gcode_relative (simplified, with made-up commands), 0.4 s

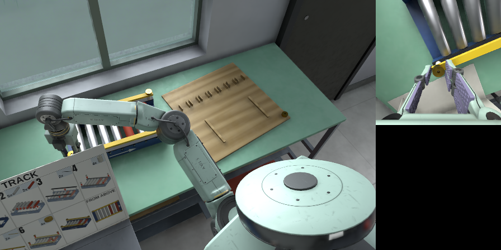R 789 229 103, 0 0 -100, -69 -72 0, 31. Base. Camera 132 344 1083, 40 -42 -81, -67 -74 5

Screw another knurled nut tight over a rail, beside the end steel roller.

G91 G1 X0.0 Y-0.3 Z0.2 A0.1 B0.1 C48.0 S31.1
